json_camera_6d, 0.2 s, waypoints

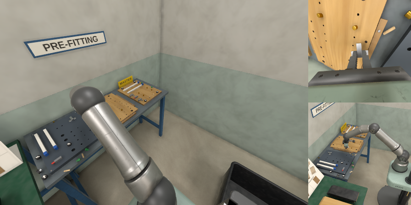R -419 91 881, 3 47 88, -32 84 -43, 13. Base. Camera 673, 0 -77 -63
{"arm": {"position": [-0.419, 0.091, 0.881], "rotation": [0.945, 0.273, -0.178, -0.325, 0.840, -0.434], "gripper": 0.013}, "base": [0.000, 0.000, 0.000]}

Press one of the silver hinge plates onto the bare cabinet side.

{"arm": {"position": [-0.379, 0.072, 0.899], "rotation": [0.995, 0.049, -0.087, -0.087, 0.857, -0.508], "gripper": 0.000}, "base": [0.000, 0.000, 0.000]}
